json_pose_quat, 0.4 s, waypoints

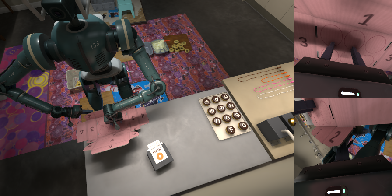R 216 -133 17, -8 79 -61, 0 -61 -79, 0. L 342 37 15, 0 0 -100, 2 -100 0, 53. Base. Camera 703 184 946, -47 9 -88, 23 97 -2
{"right": {"position": [0.216, -0.133, 0.017], "rotation": [0.443, -0.896, -0.020, 0.035], "gripper": 0.000}, "left": {"position": [0.342, 0.037, 0.015], "rotation": [0.001, -1.000, -0.008, -0.002], "gripper": 0.053}, "base": [0.000, 0.000, 0.000]}

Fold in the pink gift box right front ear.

{"right": {"position": [0.218, -0.135, 0.006], "rotation": [0.436, -0.895, 0.023, 0.093], "gripper": 0.001}, "left": {"position": [0.339, 0.037, 0.001], "rotation": [0.003, -1.000, -0.007, 0.001], "gripper": 0.054}}
